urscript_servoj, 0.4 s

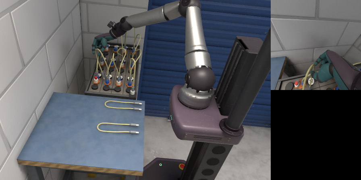R joints 81 56 50 81 0 28 -17, 551 -371 158, 25 44 -87, 87 -50 -1, 10, tips 15 29 124, 15 65 125, 7 43 74, -10 40 66, -21 39 60. Torso joints 716. Base. Camera 332 763 792, -2 -79 -61, -100 -5 9
servoj([1.4091, 0.9800, 0.8642, 1.4096, -0.0069, 0.4954, -0.2901])
rq_move(227)
set_thumb([0.015, 0.029, 0.124])
set_index([0.015, 0.065, 0.125])
set_middle([0.007, 0.043, 0.074])
set_ring([-0.010, 0.040, 0.066])
set_little([-0.021, 0.039, 0.060])
set_torso([0.716])
set_base([0.000, 0.000, 0.0000])

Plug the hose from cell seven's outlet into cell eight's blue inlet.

servoj([1.4076, 0.9822, 0.8667, 1.4126, -0.0069, 0.4875, -0.2905])
rq_move(245)
set_thumb([0.015, 0.034, 0.124])
set_index([0.015, 0.060, 0.125])
set_middle([0.006, 0.043, 0.074])
